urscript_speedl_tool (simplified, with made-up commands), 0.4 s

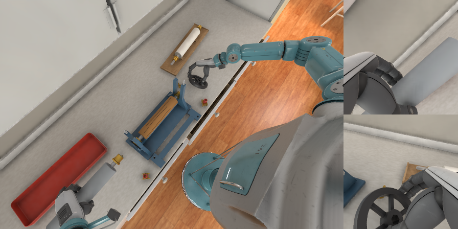R 135 739 487, -32 83 -45, -77 5 64, 63, tips 14 7 124, 21 85 125, 4 85 125. L -270 561 -62, -11 99 8, 78 14 -62, 41, tips 14 -18 124, 21 -74 125, 5 -74 126. Base. Camera 801, 1 93 35, 100 -1 0

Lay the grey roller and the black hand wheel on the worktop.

right: speedl(in_tool([-0.056, -0.015, -0.004, -0.05, -0.58, -0.04]), a=5)
right: rq_move(128)
right: set_thumb([0.000, 0.000, 0.000])
right: set_index([0.000, 0.000, 0.000])
right: set_middle([0.000, 0.000, 0.000])
left: speedl(in_tool([-0.053, 0.032, 0.209, 0.00, 0.00, 0.00]), a=5)
left: rq_move(186)
left: set_thumb([0.000, 0.000, 0.000])
left: set_index([0.000, 0.000, 0.000])
left: set_middle([0.000, 0.000, 0.000])
set_base([0.000, 0.000, 0.000])
